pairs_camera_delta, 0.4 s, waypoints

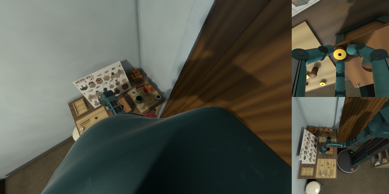R -312 70 851, -1 43 90, 94 32 -14, 29, tips 0 -23 152, 20 11 151, -20 11 152. Base. Camera 1702, 0 -45 -89

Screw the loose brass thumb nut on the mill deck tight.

position x=-1 y=+0 z=+1 rotation rx=+0.6 ry=-22.6 rz=-46.6 grip=+5 thumb thumb_x=+0 thumb_y=-2 thumb_z=+1 index index_x=+2 index_y=+1 index_z=+1 middle middle_x=-2 middle_y=+1 middle_z=+0 | base forward=+0 left=+0 turn_left=+0.0
